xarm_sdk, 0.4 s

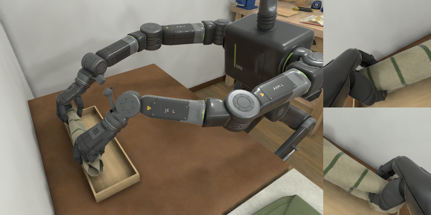R 800 -172 79, 19 15 -97, 97 8 21, 15, tips 15 27 123, 24 57 125, 5 58 128, -10 43 56, -22 42 51. L 793 37 77, 20 -13 -97, -98 -9 -19, 31, tips 13 -17 124, 24 -67 125, 7 -59 125, -10 -43 56, -22 -42 51. Base. Camera 822 562 619, -38 -70 -60, -87 50 -3
right.set_servo_cartesian([799.8, -171.5, 78.7, 168.0, -7.4, 96.5])
right.set_gripper_position(131)
right.move_thumb(14.7, 27.3, 123.5)
right.move_index(23.8, 56.7, 125.3)
right.move_middle(5.4, 57.5, 127.9)
right.move_ring(-10.0, 43.4, 55.6)
right.move_little(-21.8, 41.7, 51.0)
left.set_servo_cartesian([792.6, 36.8, 77.3, -168.8, -8.2, -86.6])
left.set_gripper_position(279)
left.move_thumb(13.2, -16.6, 124.1)
left.move_index(24.2, -67.4, 125.1)
left.move_middle(6.6, -58.8, 124.6)
left.move_ring(-10.5, -43.3, 55.7)
left.move_little(-21.9, -41.5, 50.9)
base.move(0.0, 0.0, 0.0)

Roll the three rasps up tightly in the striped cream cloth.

right.set_servo_cartesian([771.0, -171.9, 51.8, 177.8, -8.2, 95.3])
right.set_gripper_position(4)
right.move_thumb(16.7, 47.0, 118.1)
right.move_index(22.0, 46.8, 121.6)
right.move_middle(5.4, 41.6, 119.9)
right.move_ring(-10.0, 43.0, 55.7)
right.move_little(-21.1, 40.9, 51.5)
left.set_servo_cartesian([764.7, 35.7, 51.4, -177.9, -7.9, -85.3])
left.set_gripper_position(144)
left.move_thumb(16.4, -38.2, 120.3)
left.move_index(22.6, -57.4, 123.2)
left.move_middle(6.2, -52.3, 121.5)
left.move_ring(-10.7, -43.7, 55.3)
left.move_little(-21.4, -41.3, 51.4)
base.move(0.1, -0.2, 0.0)
